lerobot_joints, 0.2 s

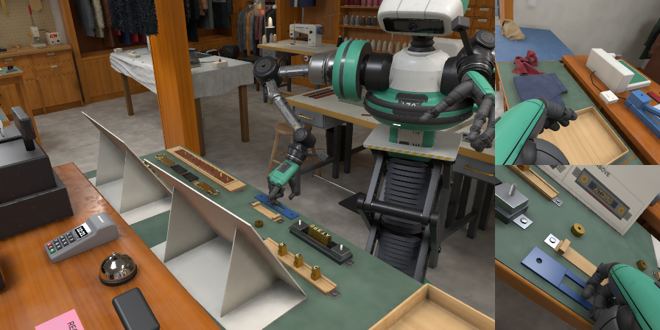R joints -16 89 -23 139 12 -63 98, 335 -310 838, 2 0 -100, 93 -37 2, 30, tips 16 17 107, 16 78 108, 6 44 74, -10 40 66, -22 39 59. L joints 87 53 -58 126 -136 96 -49, 528 148 1226, 62 -47 -63, -58 -81 4, 96, tips 15 12 123, 21 -106 124, 4 -106 125, -13 -107 122, -28 -104 102. Torso joints 292. Camera 1339 213 1499, -76 -50 -42, -53 85 -5
{"right_j1.pos": -15.6, "right_j2.pos": 89.0, "right_j3.pos": -22.5, "right_j4.pos": 138.7, "right_j5.pos": 12.3, "right_j6.pos": -63.3, "right_j7.pos": 98.5, "right_grip.pos": 31, "right_thumb_x.pos": 15.8, "right_thumb_y.pos": 16.5, "right_thumb_z.pos": 106.9, "right_index_x.pos": 16.1, "right_index_y.pos": 78.5, "right_index_z.pos": 107.7, "right_middle_x.pos": 6.0, "right_middle_y.pos": 43.7, "right_middle_z.pos": 74.1, "right_ring_x.pos": -9.7, "right_ring_y.pos": 39.9, "right_ring_z.pos": 65.8, "right_little_x.pos": -21.7, "right_little_y.pos": 39.0, "right_little_z.pos": 59.4, "left_j1.pos": 86.6, "left_j2.pos": 52.7, "left_j3.pos": -57.5, "left_j4.pos": 125.5, "left_j5.pos": -135.7, "left_j6.pos": 95.7, "left_j7.pos": -48.9, "left_grip.pos": 100, "left_thumb_x.pos": 15.0, "left_thumb_y.pos": 12.0, "left_thumb_z.pos": 123.1, "left_index_x.pos": 21.1, "left_index_y.pos": -105.6, "left_index_z.pos": 124.2, "left_middle_x.pos": 4.0, "left_middle_y.pos": -106.2, "left_middle_z.pos": 125.3, "left_ring_x.pos": -12.6, "left_ring_y.pos": -106.9, "left_ring_z.pos": 121.5, "left_little_x.pos": -28.1, "left_little_y.pos": -104.4, "left_little_z.pos": 102.2, "t1.pos": 292.3}

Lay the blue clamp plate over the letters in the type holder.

{"right_j1.pos": -15.0, "right_j2.pos": 90.7, "right_j3.pos": -21.9, "right_j4.pos": 139.5, "right_j5.pos": 14.1, "right_j6.pos": -63.3, "right_j7.pos": 98.9, "right_grip.pos": 30, "right_thumb_x.pos": 15.8, "right_thumb_y.pos": 16.3, "right_thumb_z.pos": 106.3, "right_index_x.pos": 16.1, "right_index_y.pos": 76.7, "right_index_z.pos": 107.7, "right_middle_x.pos": 6.0, "right_middle_y.pos": 43.7, "right_middle_z.pos": 74.2, "right_ring_x.pos": -9.7, "right_ring_y.pos": 39.9, "right_ring_z.pos": 66.0, "right_little_x.pos": -21.5, "right_little_y.pos": 39.1, "right_little_z.pos": 59.1, "left_j1.pos": 86.6, "left_j2.pos": 52.7, "left_j3.pos": -57.5, "left_j4.pos": 125.5, "left_j5.pos": -135.7, "left_j6.pos": 95.7, "left_j7.pos": -48.9, "left_grip.pos": 100, "left_thumb_x.pos": 15.0, "left_thumb_y.pos": 11.9, "left_thumb_z.pos": 123.1, "left_index_x.pos": 21.1, "left_index_y.pos": -105.6, "left_index_z.pos": 124.2, "left_middle_x.pos": 3.9, "left_middle_y.pos": -106.2, "left_middle_z.pos": 125.3, "left_ring_x.pos": -12.6, "left_ring_y.pos": -106.9, "left_ring_z.pos": 121.5, "left_little_x.pos": -28.2, "left_little_y.pos": -104.4, "left_little_z.pos": 102.2, "t1.pos": 292.3}
